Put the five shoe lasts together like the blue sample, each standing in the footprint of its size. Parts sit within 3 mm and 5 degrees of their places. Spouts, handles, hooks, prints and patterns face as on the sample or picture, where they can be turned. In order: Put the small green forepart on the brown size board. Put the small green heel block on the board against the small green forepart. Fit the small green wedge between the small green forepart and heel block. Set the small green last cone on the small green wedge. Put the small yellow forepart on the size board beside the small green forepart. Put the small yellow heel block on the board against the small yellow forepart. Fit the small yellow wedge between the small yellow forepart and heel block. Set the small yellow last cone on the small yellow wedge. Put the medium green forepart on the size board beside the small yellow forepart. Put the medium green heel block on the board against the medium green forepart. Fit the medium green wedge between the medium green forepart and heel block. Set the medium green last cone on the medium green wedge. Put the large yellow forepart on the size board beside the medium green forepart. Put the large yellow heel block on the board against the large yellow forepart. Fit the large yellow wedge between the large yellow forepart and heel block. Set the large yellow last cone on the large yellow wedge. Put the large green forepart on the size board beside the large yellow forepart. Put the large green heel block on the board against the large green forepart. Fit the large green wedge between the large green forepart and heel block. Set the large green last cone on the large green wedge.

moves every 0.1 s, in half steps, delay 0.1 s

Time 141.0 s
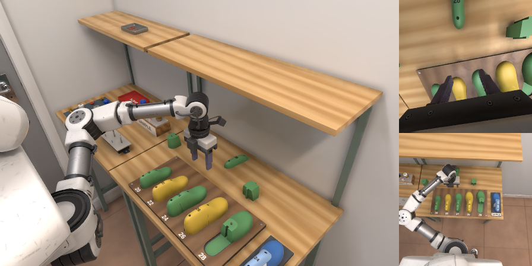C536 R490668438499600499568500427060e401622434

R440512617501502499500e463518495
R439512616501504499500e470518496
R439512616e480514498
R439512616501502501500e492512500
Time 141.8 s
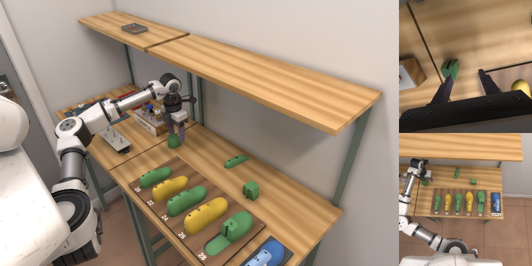C536 R464673486499600499565500424060e393629434

R489506526e506502503
R497504511
hold
R500500500500502500500
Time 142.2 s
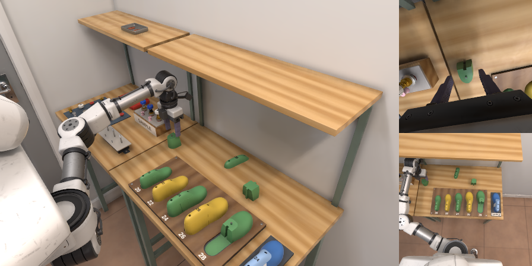C536 R461674492500600499565500424060e394629434

hold
hold
R501512499500500500493
R501528499
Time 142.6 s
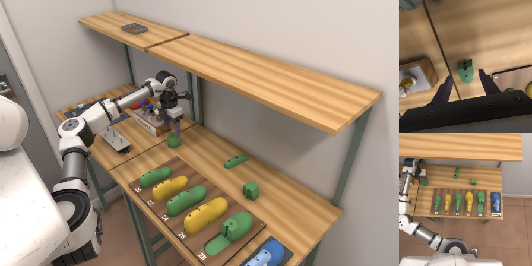C536 R461674492500600499564500424060e394630434

R500540500
R500540500
R500538500
R500532500500500500493
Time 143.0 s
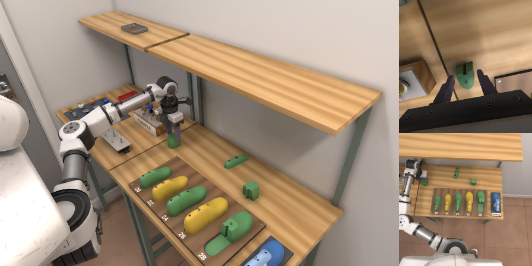C536 R461681492499600499564500424053e393634435

R500522500
R500512500500500500493
hold
hold
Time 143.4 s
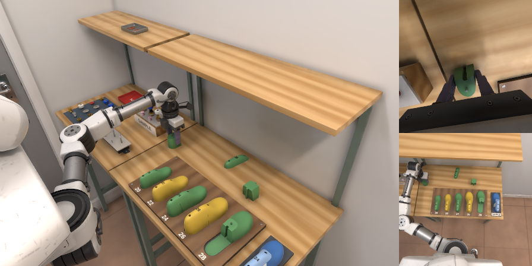C536 R461685492500600499564500424044e393636435

hold
R500504500500500500493
R500504500500500500504
hold
R503496494e497490497
R505484483
R513468457
R521458432
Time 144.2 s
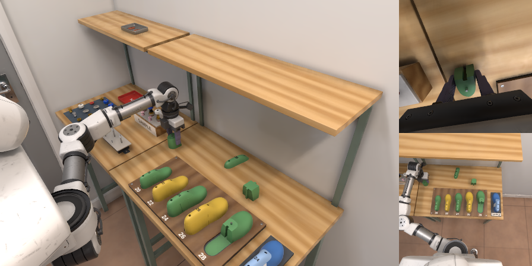C536 R462683489500600499565500424044e391634434

R529456403e481472490
R536458385e480474489
R540460375500502500500e487472490
R540462372e496474493
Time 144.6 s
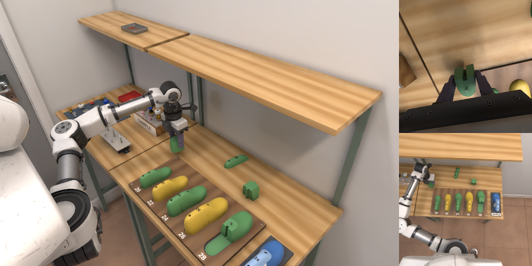C536 R468675469500600500564500423044e387628432

R538464370e504474496
R538464370e516470498
R541466370e524470501
R541466370e534468502
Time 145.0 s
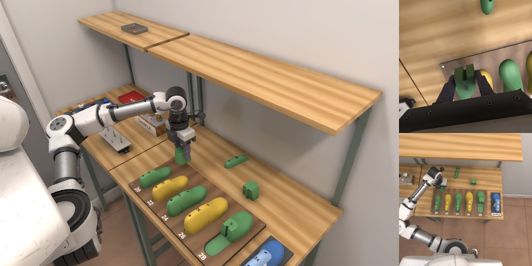C536 R476667443499600501564501423044e389622431

R541470370497502500500e541468503
R541470370e550464503
R541474370e559462502
R541478370e566460500
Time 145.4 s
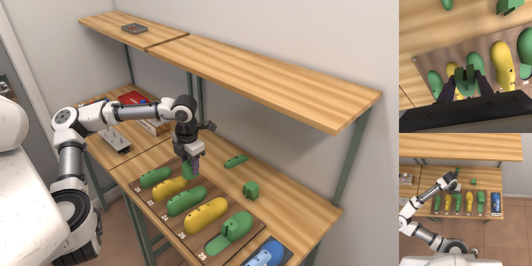C536 R484661417499600500563501423044e399615432

R541488370e575462497
R541500370e591484504
R540516372e605508509
R540530375499502499500e613510503
